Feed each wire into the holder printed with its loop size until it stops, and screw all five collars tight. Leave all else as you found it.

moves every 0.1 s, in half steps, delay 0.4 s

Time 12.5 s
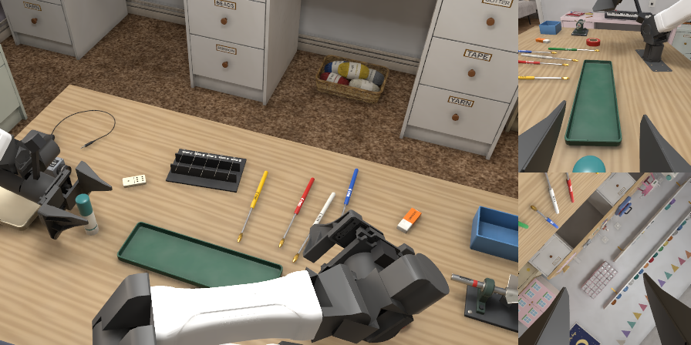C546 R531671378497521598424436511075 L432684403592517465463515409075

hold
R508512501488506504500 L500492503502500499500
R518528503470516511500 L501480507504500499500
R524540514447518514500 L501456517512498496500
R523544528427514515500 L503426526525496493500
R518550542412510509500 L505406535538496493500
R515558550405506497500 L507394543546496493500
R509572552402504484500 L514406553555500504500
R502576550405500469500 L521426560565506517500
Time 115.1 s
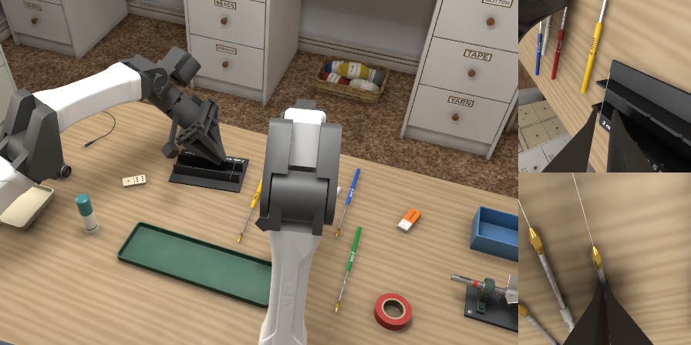C546 R521712418506599512410500543003 L486698448574566490435575512016

hold
hold
hold
R500490490494498499500
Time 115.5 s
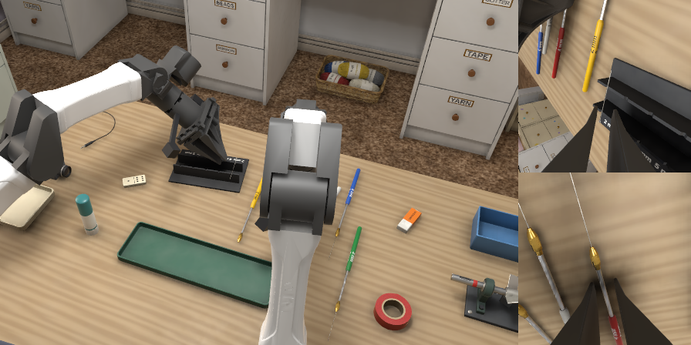C546 R521712418505599512410500543020 L486698449575566490435575513016

R495474481490498500500
R477450491493498498500
R454432501499498498500
R416434499505494496500
R386450490506492498500
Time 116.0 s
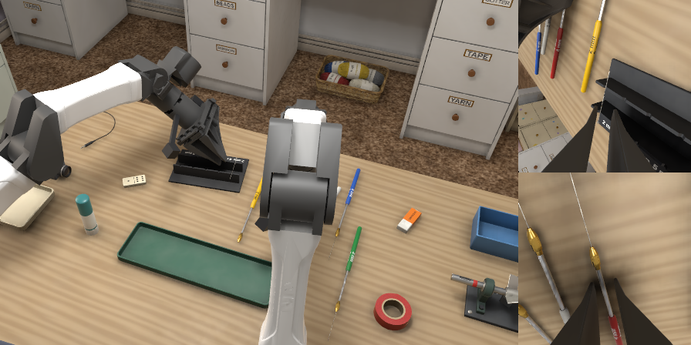C546 R520712418505599512410500543020 L486698449574566490435575513016

R383480477503488497500
R400506473500488497500
R435520478499492498500
R471520490499498498500
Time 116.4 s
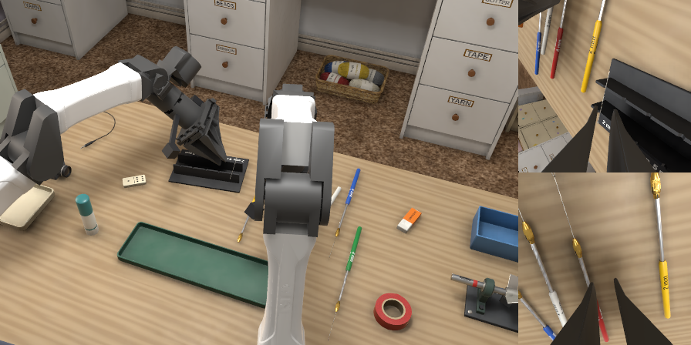C546 R510703419506599515407500537020 L486698449574566490435575513016

hold
hold
hold
R501504504
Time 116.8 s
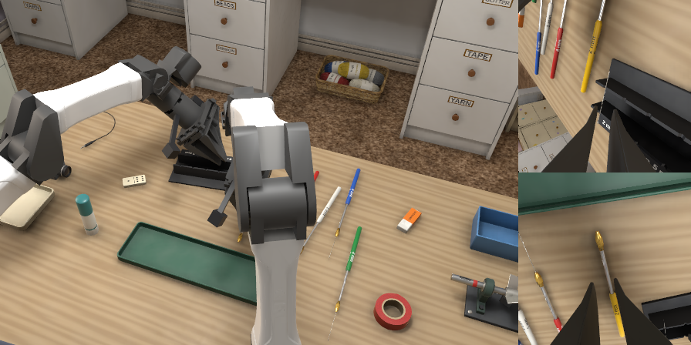C546 R497704414505599513405500531020 L486698449574566490435575513016

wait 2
R503514510504504499500 L512504506502496499500
R504524517507504499500 L523508507503494497500
R505536516 L535518502
R507540515504504499500 L539528497
R507538512 L535530492
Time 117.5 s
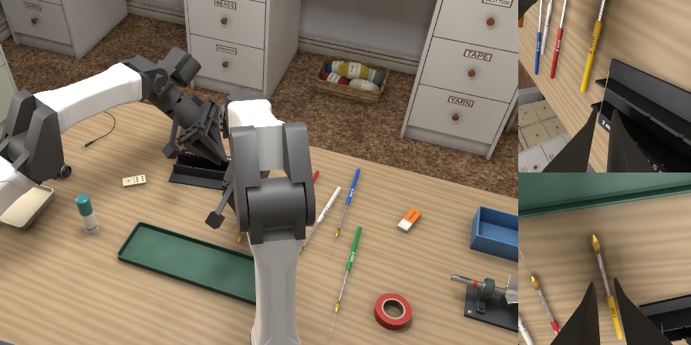C546 R497704415505599514405500531020 L486698448574566490435575513016

R506532511502502499500 L525528493502496499500
R503524507 L517522496
R502516506 L513510500
hold
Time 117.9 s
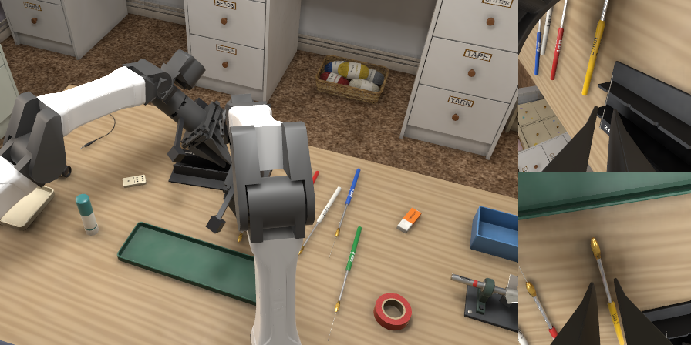C546 R498709416505599514405500532020 L490701447575566491435575512016

hold
hold
hold
hold
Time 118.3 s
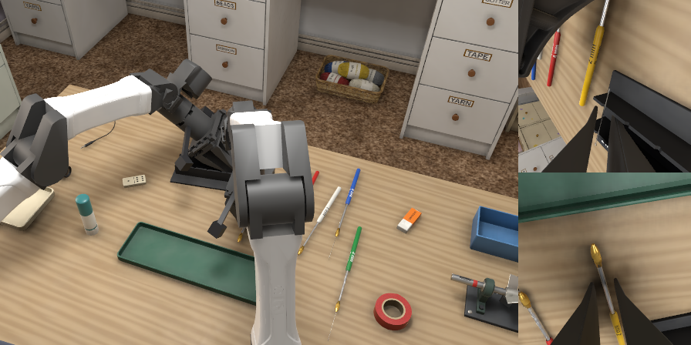C546 R498712416505599514405500532020 L493703446576564491437576512015

R504504505502500499480 L500508503501498504485
hold
hold
L497510500498498504500
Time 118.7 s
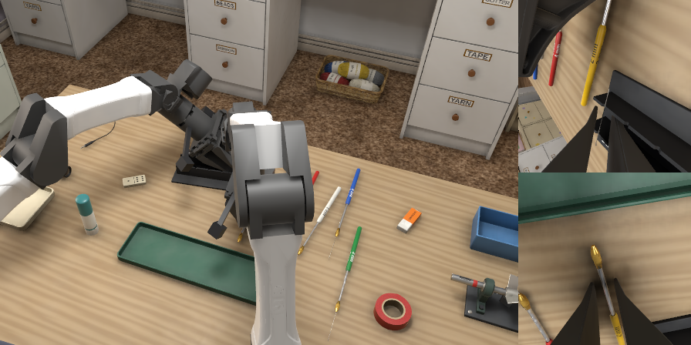C546 R498712416505599515405500532020 L493703446576564491437577512015

L496510498
hold
hold
hold
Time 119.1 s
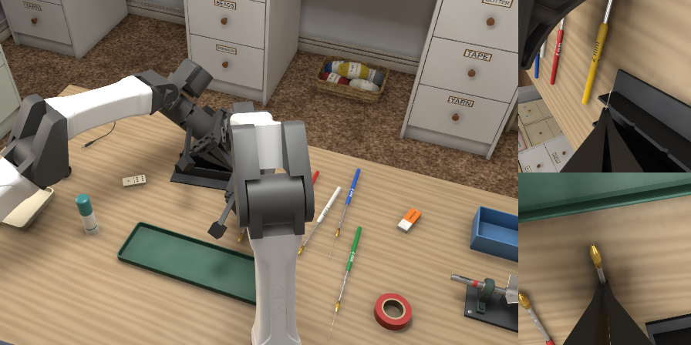C546 R498712416505599515405500532003 L493703446576564492437576512000

R503498503503500500500 L498498501501500502500
R501488502 L497486503504500499500
R506468498 L487470503506502498500
R509448495 L470454501507502497500
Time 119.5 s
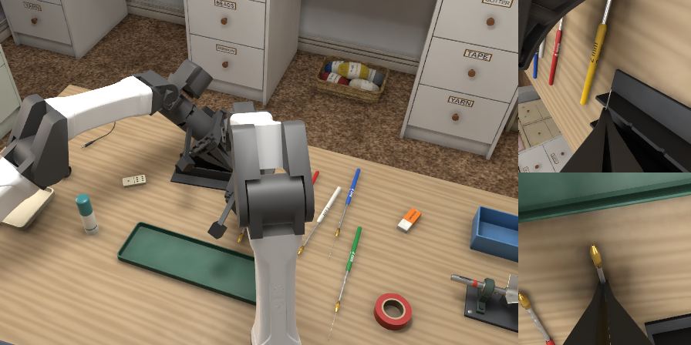C546 R498712416505599515405500532003 L493703446576564492437577512000

R515426496499498498500 L447442495
R521416494494498499500 L423442491510500497500
R524410488489498499500 L402454500517484505500
R522406482484504503500 L394468512527462514500
R507398487485528510500 L398484521540430527500
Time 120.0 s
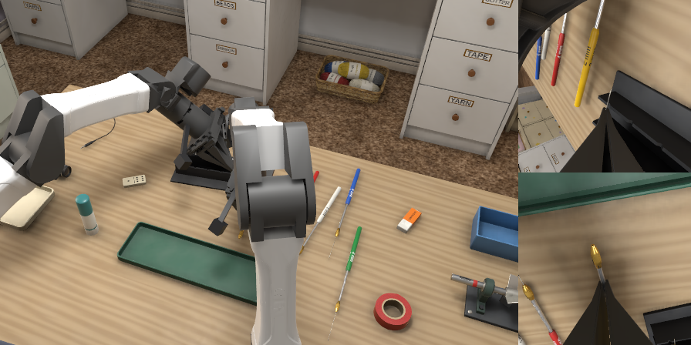C546 R499707417505598518406499533003 L489699446576565492436576512000

R488396494490556519500 L412496528552398535500
R464414506491588528500 L434486536564374528500
R443438518492610535500 L453464546574358512500
R430468528489626540500 L457426558582350487500
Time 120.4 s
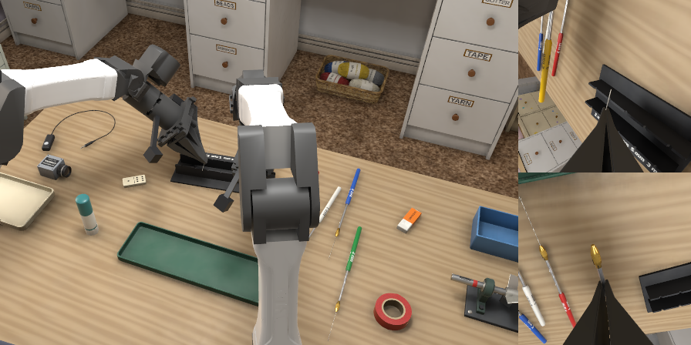C546 R502692420505598518406498535003 L473694442571570503430571509000

R424492536488634543500 L453388559588348462500
R425506541486636543500 L439356545591354441500
R428514541482634541500 L425342522590366427500
R434518543481626536500 L425358494579390426500
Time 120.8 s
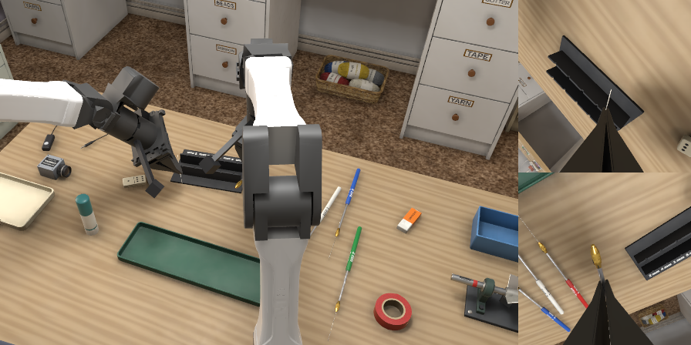C546 R497681423499599517428487568003 L464695438545573552420558487000

R442518540481612531500 L439384470565416434500
R448514532485586523500 L470422473546442449500
R454508522489558514500 L499454483
R464502516 L512474498
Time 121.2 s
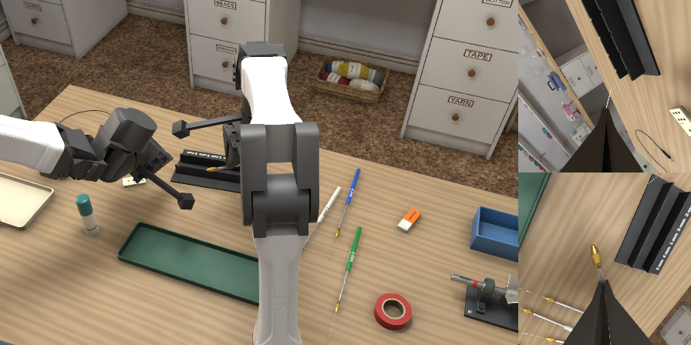C546 R487683427490599512479486597003 L458680437515538591447581475000

R474500513 L514488504
hold
L504490505
hold
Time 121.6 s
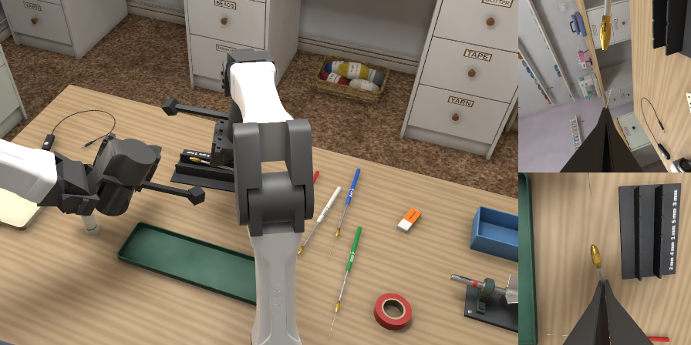C546 R481684430486599510513492599003 L456673433499520598467592481000

R496500501 L501492502503498495500
hold
hold
L513502500499502493500
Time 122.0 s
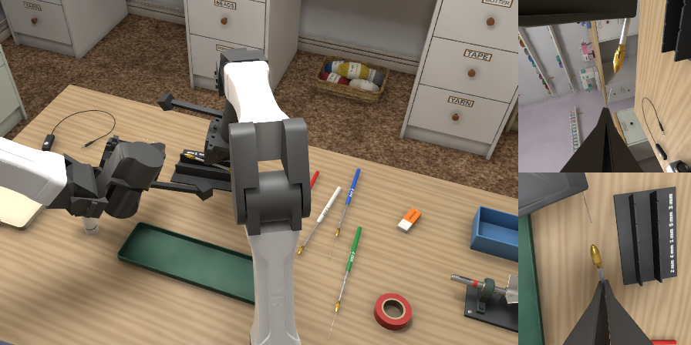C546 R479684431486598510517492598003 L457673433497518598470594482000

L525510495497506490500
L531514493496508488500
L532514492494510487500
hold
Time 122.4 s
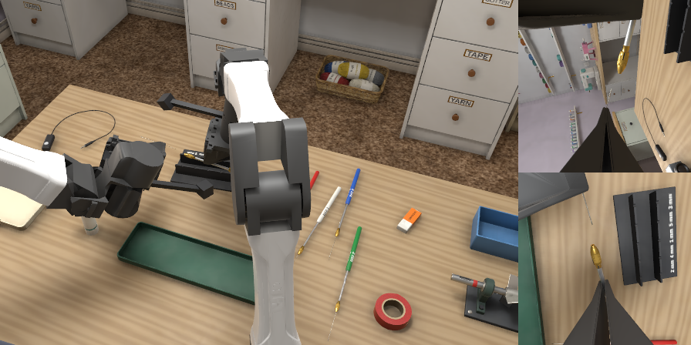C546 R479684431486598510517492598003 L458672433497518598471594482000

hold
hold
hold
hold
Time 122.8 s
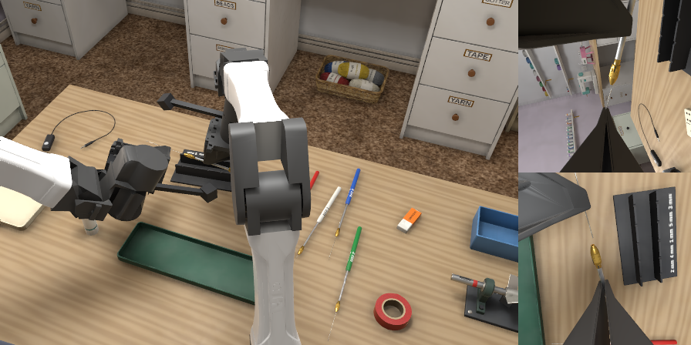C546 R479684431486598510517492598003 L461675432501520598473594481000

L501492502502496496500
L495488504505494496500
L494488505505492496500
L495490504505494496500
L501494502502498496500
L507498497499502496500
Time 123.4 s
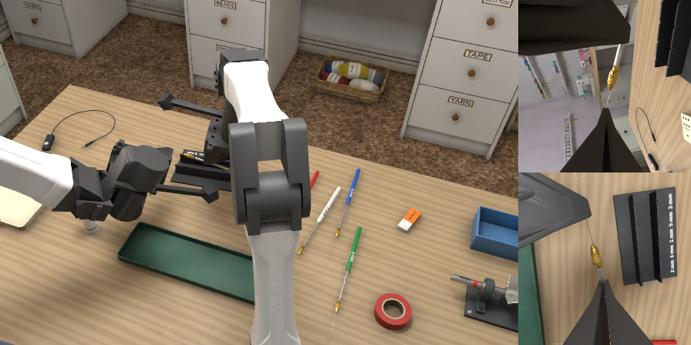C546 R479684431486598510517492598003 L461674432501520598474595481000

hold
L507500497
hold
hold
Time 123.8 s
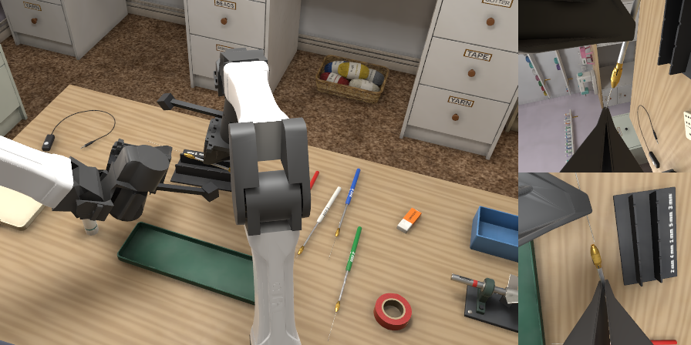C546 R479684431486598510517492598003 L461674433500519598474595481000

L503504500498502501500
L502504499499502506500
hold
L502504499
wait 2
L496502501501498504500
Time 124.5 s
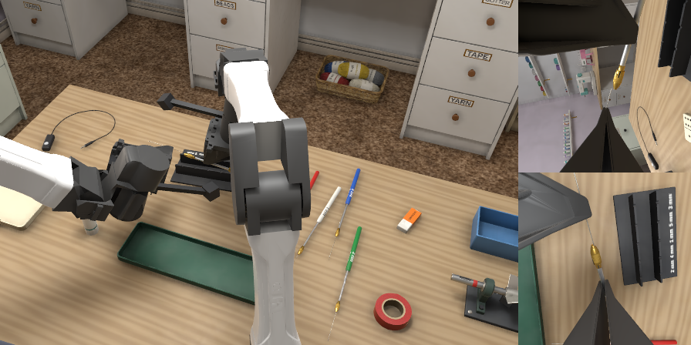C546 R479684431486598510517492598003 L461674432501519598475595481000

L491500502502496506500
L494502502502500506500
L498502501499502506500
L503502500
hold
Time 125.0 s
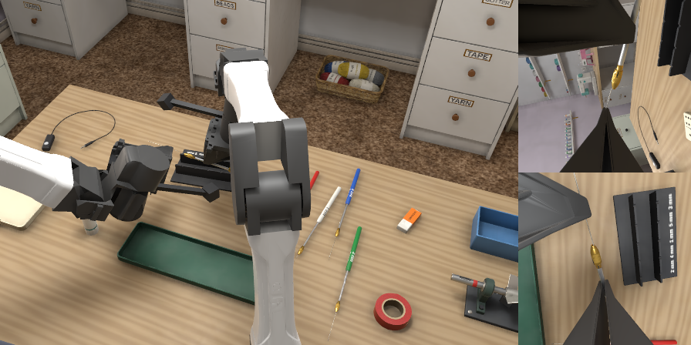C546 R479684431486598510517492598003 L461674432501519598474595481000

hold
hold
hold
L509506495497506503500
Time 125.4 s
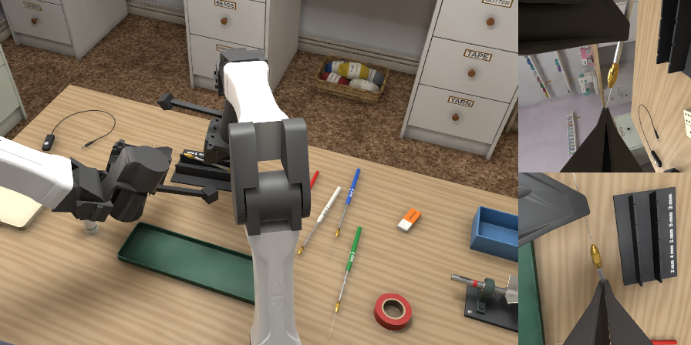C546 R479684431486598510517492598003 L461674433500519598472594482000

L515508493494510502500
L515510493
L513508494496508501500
L509508495
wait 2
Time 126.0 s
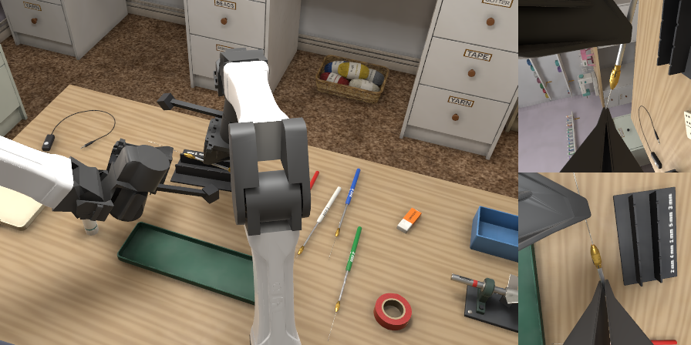C546 R479684431486598510517492598003 L462674432502520598472594482000

L505506496499502498500
L505508496500500497500
L507508497
L512508498
L513508497502498499500
L514508499
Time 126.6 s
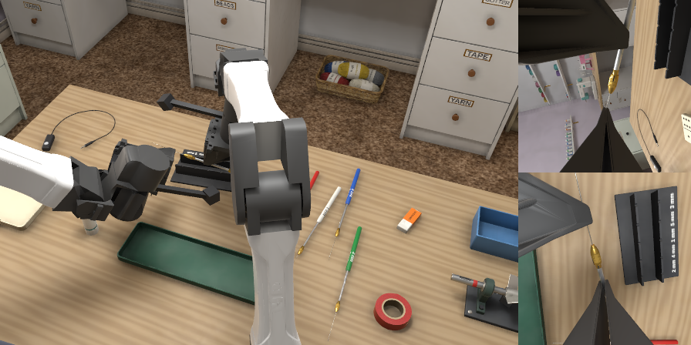C546 R479684431486599509517493598003 L462675432503521598472594481000

L513508500
L513506500500500500500
hold
hold
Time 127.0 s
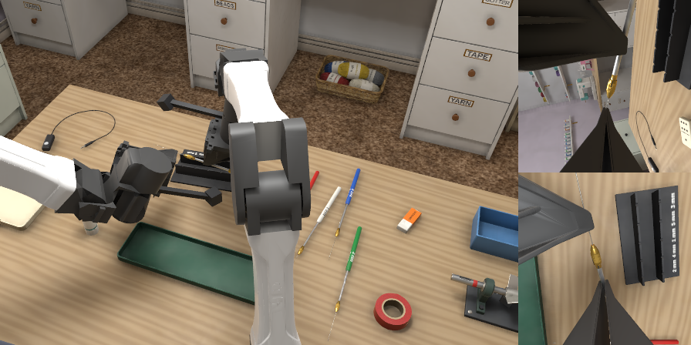C546 R479684431486599509517493598003 L464675431504520598473595481000

hold
L507506497498504501526
hold
hold
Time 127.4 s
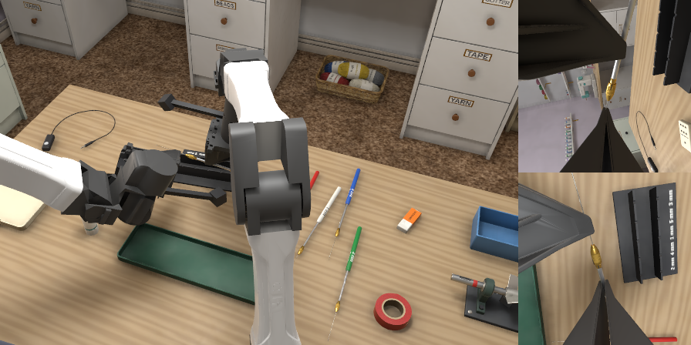C546 R480684431487599510518493598003 L465676432502519598474595482000

hold
L510502497499506498500
L534498491492528494500
L559494483486556489500
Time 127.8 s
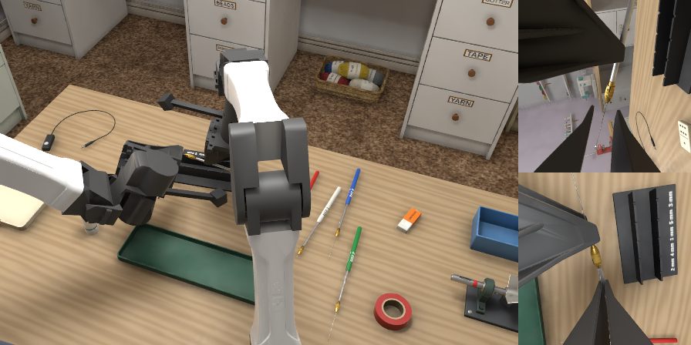C546 R479684431486599510518493598003 L465676432503520598473595482026

L558494479479580484500
L545494479472596481500
L533496473469604481500
L532498463466608481500
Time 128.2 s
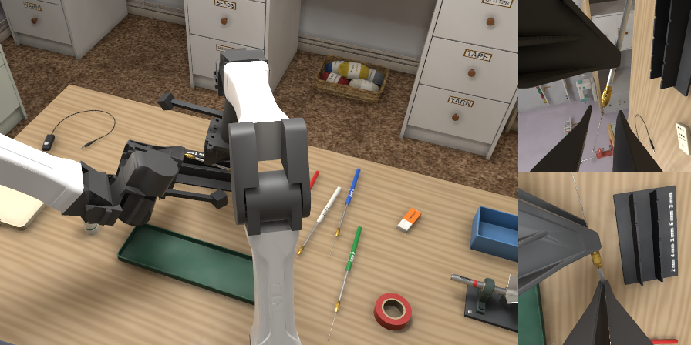C546 R479684431486599510518493598003 L466677431509522597472594481026

L532500454462610479500
L531500444457612478500
L527502442451608478500
L524502444445604477500
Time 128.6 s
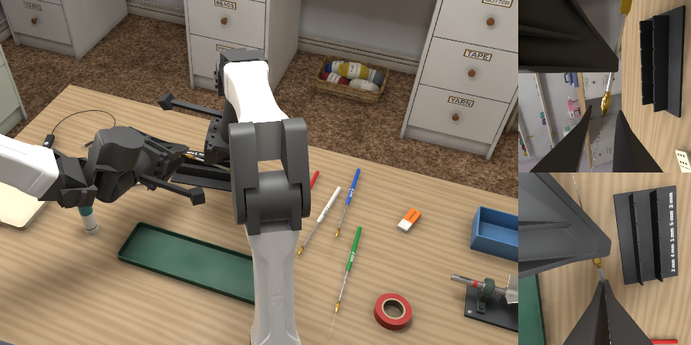C546 R479684431486599510518493598003 L467677433545532584472594479026

L522512454444590479500
L515516465444576481500
L510516471453558487500
L505510478463540489500
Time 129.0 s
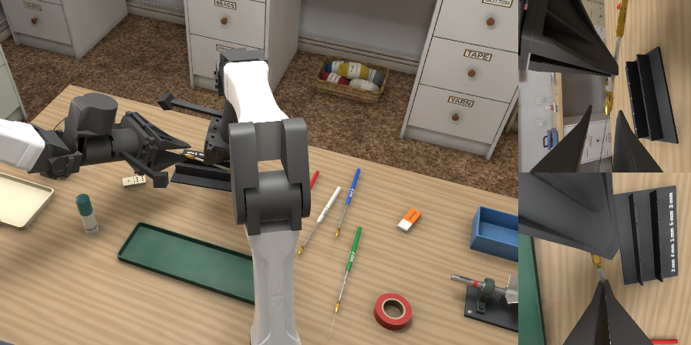C546 R479684431486599510518493598003 L470676433578537551473593474026

L502506480474526493500
hold
L500500487489510499500
L500500490
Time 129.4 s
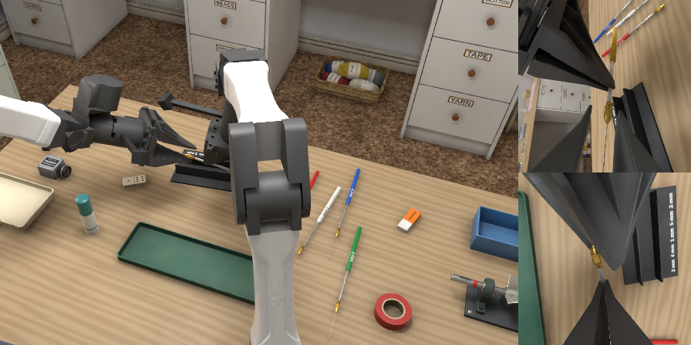C546 R479684431486599510518493598003 L472678432591537518471589464026

hold
hold
L493500498500500503500
L490498500504498505474
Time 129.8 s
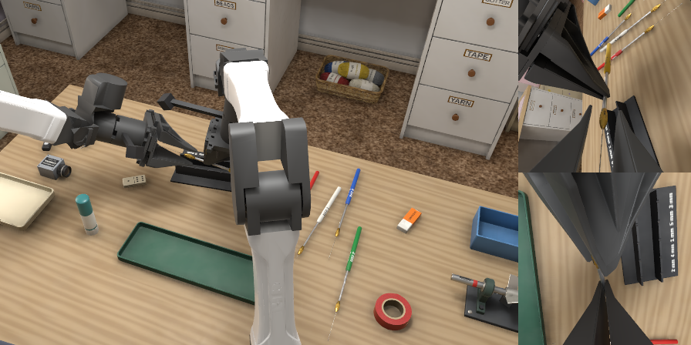C546 R479684431486599510518493598003 L472678431593536511470587461026

L488496502
L490498500
hold
L496502501508500501500
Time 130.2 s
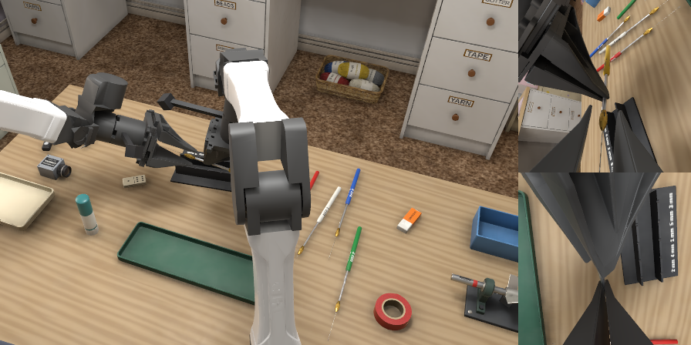C546 R479684431486599510518493598003 L472678431592537510470587461024

L500498503542512497500
L503494503583526491500
L503492503622538488500
L504492502648546485500
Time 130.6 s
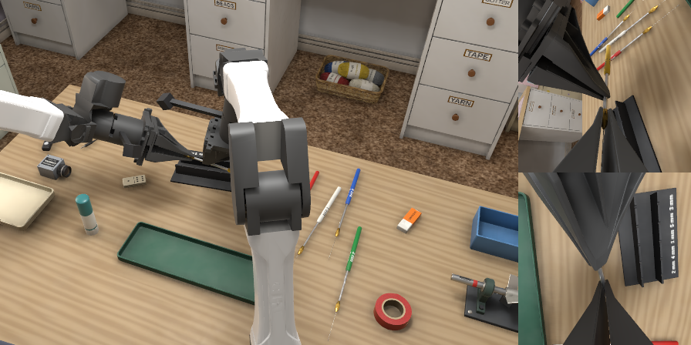C546 R479684431485598510517493598003 L471677431592537511470587461006

L503492500664552483500
L503494500671554482500
L501496502675556481500
L501498502677556483500
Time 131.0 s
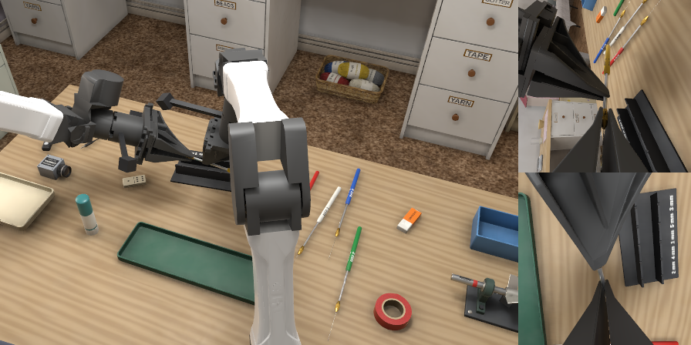C546 R479684431485598510518493598003 L471678431595530512470595500006

L500500500677556483500
L497502500677556483500
L497504500674556482500
L496508498672556484500
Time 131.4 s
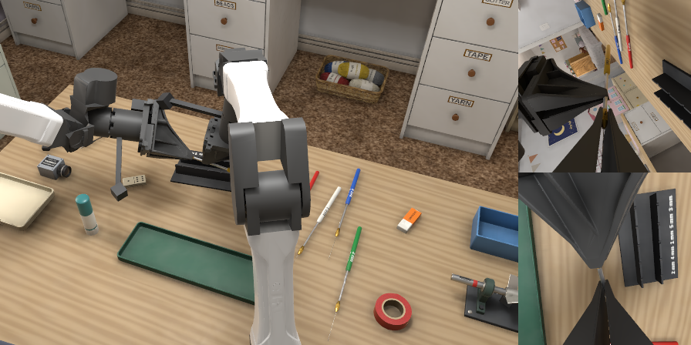C546 R479684431485598510518493598003 L471677430599516505485570570006

L497510497666554486500
L495512497659552486500
L495512497645546488500
L496510498629542490500
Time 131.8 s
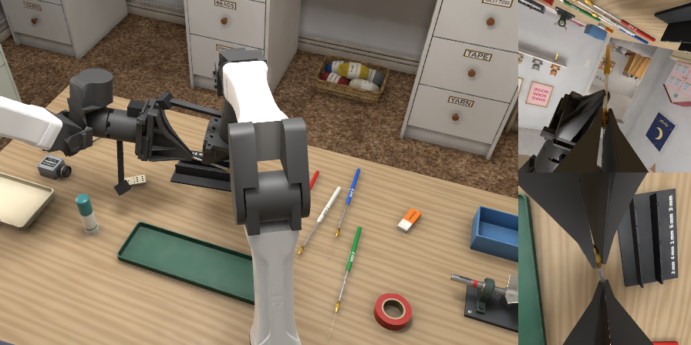C546 R479684431485598510518493598003 L471677430599510490510500600006

L496508498605534492500
L497504500579526495500
L497504500552516497500
L497504500530510499500
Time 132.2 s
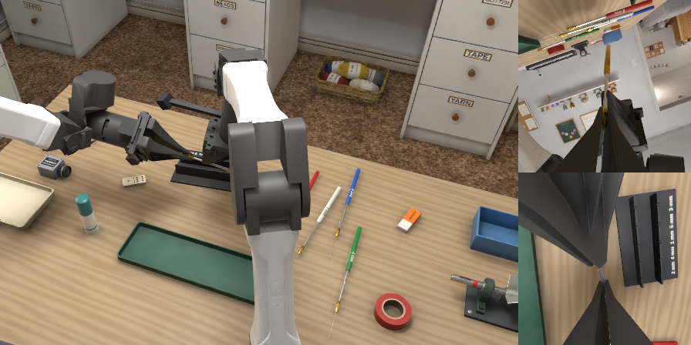C546 R479684431485598510518493598003 L471678430596515477527436572006

hold
hold
hold
hold
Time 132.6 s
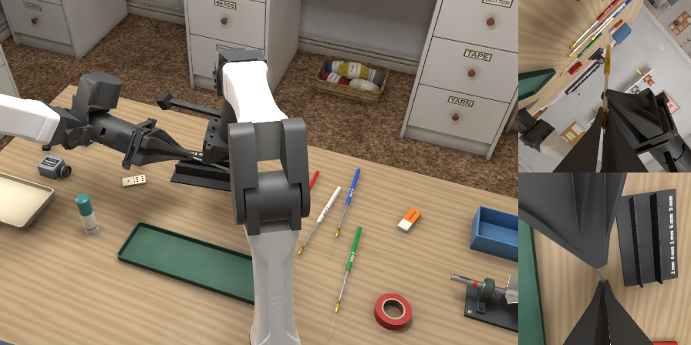C546 R479684431485598510518493598003 L471678430594520473531416545006

L497502497500500503516
hold
hold
hold
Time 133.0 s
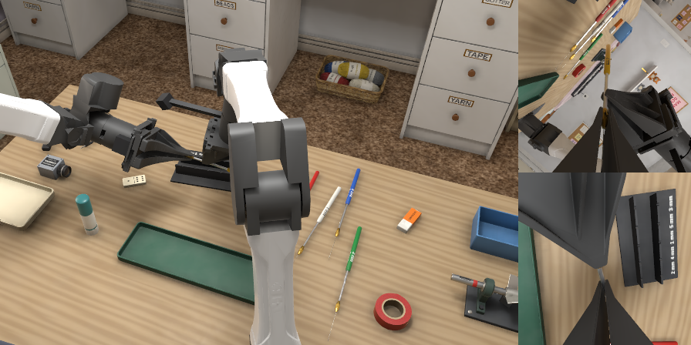C546 R479684431485598510518493598003 L471678430594521473531415542006

L498496501486494501500
L501490504454484504500
L501486504418472507500
L501482504387460510500
L500484503362452511500
